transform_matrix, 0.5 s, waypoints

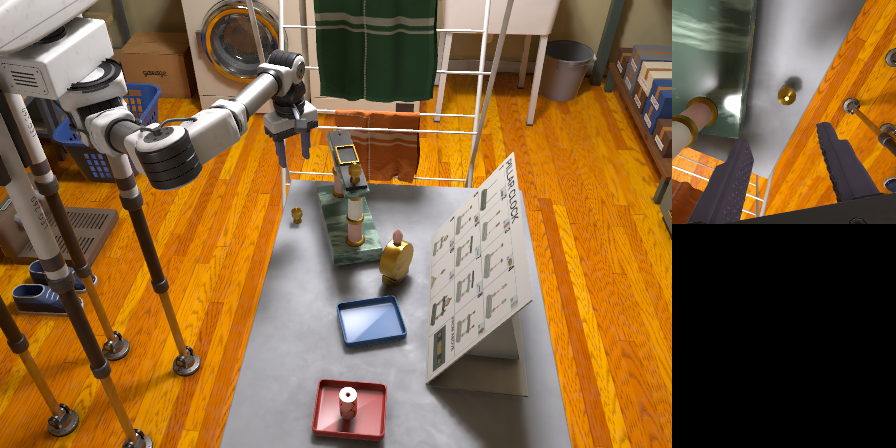R 609 154 200, 1 0 -100, -65 -76 -1, 50. Camera 1057 -924 1005, -23 72 -66, 96 29 -2
matrix: 0.761 -0.649 0.010 0.609 -0.649 -0.761 0.001 0.154 0.008 -0.007 -1.000 0.200; gripper: 0.050

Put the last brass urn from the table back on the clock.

matrix: 0.924 -0.382 0.005 0.601 -0.382 -0.924 0.001 0.160 0.004 -0.003 -1.000 0.048
